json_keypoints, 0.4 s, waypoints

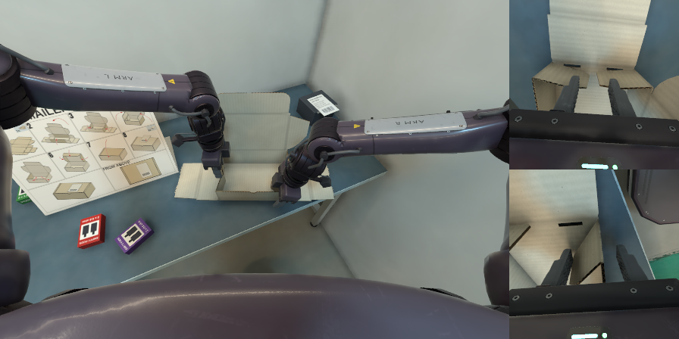R 419 -74 832, 8 26 -96, -100 4 -7, 60. L 490 112 878, 1 -1 -100, 100 -1 1, 40. Base. Head 0 56. Camera 121 -3 1420, 56 0 -83, 0 -100 0
{"right": {"points": [409.8, -105.0, 947.4, 458.9, -75.4, 834.7, 379.0, -72.1, 829.2]}, "left": {"points": [489.0, 113.1, 997.8, 520.0, 111.4, 878.0, 460.1, 112.0, 877.5]}, "base": [0.0, 0.0, 0.000], "head": [-0.001, 0.979]}

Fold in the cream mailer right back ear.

{"right": {"points": [407.4, -96.9, 946.1, 436.5, -67.4, 831.8, 396.5, -65.8, 829.0]}, "left": {"points": [491.2, 117.0, 981.0, 522.7, 117.3, 860.9, 458.7, 117.4, 861.1]}}
